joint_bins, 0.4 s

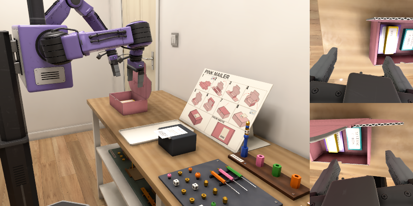R joints 100 20 76 91 -55 -83 88, 503 11 184, 4 17 -99, 7 -98 -16, 94. L joints 143 3 -13 103 40 -45 -35, 523 301 177, 12 -18 -98, -23 -96 15, 94. Torso joints 786. Base. Camera -115 -1159 474, 51 80 -30, 84 -54 0

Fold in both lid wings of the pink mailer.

111 160 159 129 137 135 59 255 119 152 145 84 133 62 136 255 130 128 128 128
